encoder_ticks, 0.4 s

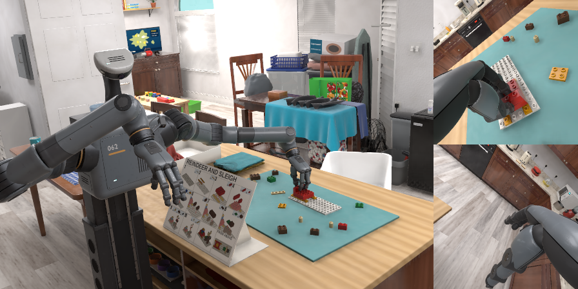R joints 75 67 -39 114 -108 97 -122, 495 -102 409, 0 0 -100, 100 0 0, 96, tips 17 -13 122, 29 106 123, 6 107 125, -18 107 121. L joints -36 57 44 64 104 -71 -67, 195 744 62, 4 -9 -100, -99 9 -5, 10, tips 16 -33 123, 25 -59 125, 6 -59 123, -14 -43 56. Torso joints 755. Base. Camera 1435 -650 862, -76 58 -30, 63 78 -8
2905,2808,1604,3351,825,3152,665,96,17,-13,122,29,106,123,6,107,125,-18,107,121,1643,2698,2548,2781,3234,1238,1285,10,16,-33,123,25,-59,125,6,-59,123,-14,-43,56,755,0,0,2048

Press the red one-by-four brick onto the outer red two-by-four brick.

2905,2807,1604,3351,824,3152,665,96,17,-13,122,29,106,124,6,107,125,-18,107,121,1651,2702,2544,2775,3233,1236,1287,0,21,-61,112,24,-43,119,6,-49,118,-13,-43,56,755,0,0,2048
